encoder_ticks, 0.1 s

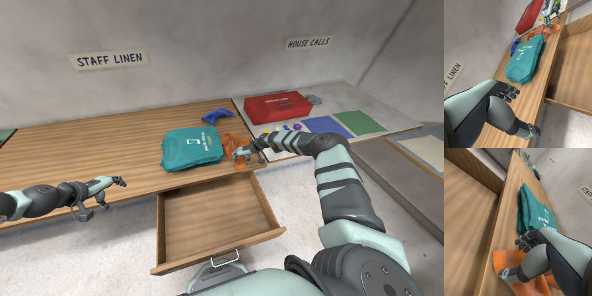R joints 92 37 42 64 8 -32 -98, 588 -253 858, 0 0 -100, 51 86 0, 55, tips 13 6 105, 18 73 105, 3 73 105, -10 74 102. L joints 157 56 5 125 20 1 -66, 451 281 1024, 1 0 -100, -88 48 -1, 71, tips 12 2 104, 18 -81 106, 3 -81 105, -11 -81 102. Torso joints 797. Base. Head -15 48. Camera 132 -20 1529, 64 -17 -75, -26 -97 0
3100,2474,2530,2774,2142,1687,932,55,13,6,105,18,73,105,3,73,105,-10,74,102,3837,2681,2109,3470,2274,2054,1297,71,12,2,104,18,-81,106,3,-81,105,-11,-81,102,797,0,0,2048,1877,2594

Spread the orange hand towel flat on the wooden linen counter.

3079,2463,2532,2749,2130,1682,933,55,12,5,105,18,73,105,3,73,105,-10,74,102,3836,2681,2110,3469,2274,2054,1298,70,12,2,104,18,-81,106,3,-81,105,-11,-81,102,797,0,0,2048,1876,2592
